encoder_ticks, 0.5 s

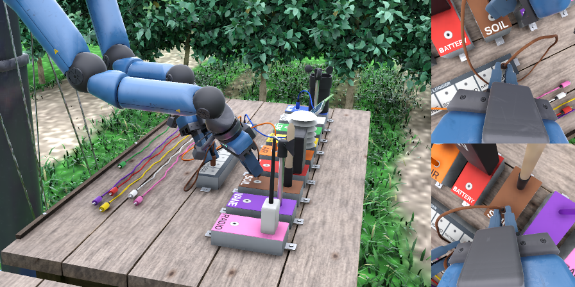R joints 4 33 56 28 -68 -54, 716 -168 73, 41 40 -82, 70 -72 0, 12. L joints -34 21 76 0 -62 0, 589 -124 74, 48 -32 -82, -56 -83 0, 12. Torso joints 736. Base. Camera 971 -1377 582, -27 90 -34, 96 29 1
2098,2424,2690,2365,1280,1430,12,1663,2286,2915,2045,1341,2048,12,736,0,0,2048

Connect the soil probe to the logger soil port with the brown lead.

2099,2450,2592,2380,1332,1391,0,1665,2301,2843,2047,1381,2046,0,736,0,0,2048
